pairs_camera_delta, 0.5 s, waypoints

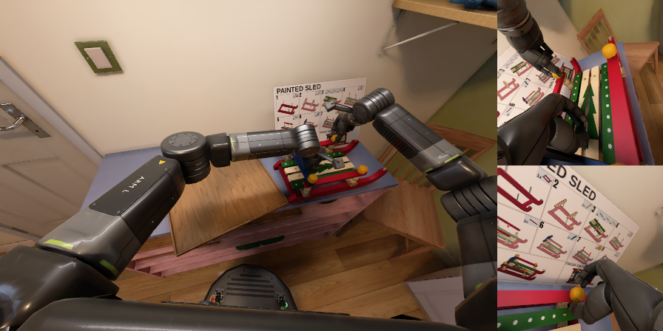R 352 -118 668, 1 64 77, 26 -74 62, 35, tips 14 22 124, 24 71 126, 6 71 126, -10 40 61, -22 40 56. L 237 8 640, 0 63 78, -72 54 -44, 16, tips 15 -31 124, 24 -62 126, 7 -62 125, -10 -40 66, -21 -39 60. Base. Head 3 49. Camera 581, 0 -63 -77

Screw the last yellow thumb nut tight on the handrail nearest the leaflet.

R: position x=+1 y=+0 z=+0 rotation rx=+0.0 ry=-33.8 rz=-40.5 grip=-2 thumb thumb_x=+1 thumb_y=+2 thumb_z=+0 index index_x=+0 index_y=-1 index_z=+0 middle middle_x=+0 middle_y=+0 middle_z=+0 ring ring_x=+0 ring_y=+0 ring_z=+4 little little_x=+0 little_y=+0 little_z=+2 | L: position x=-4 y=+12 z=+13 rotation rx=-0.1 ry=-0.2 rz=-0.1 grip=+10 thumb thumb_x=+3 thumb_y=+9 thumb_z=+3 index index_x=-1 index_y=-1 index_z=+0 middle middle_x=+0 middle_y=-1 middle_z=+0 ring ring_x=+0 ring_y=+0 ring_z=-1 little little_x=+0 little_y=+0 little_z=-1 | base forward=+0 left=+0 turn_left=+0.0
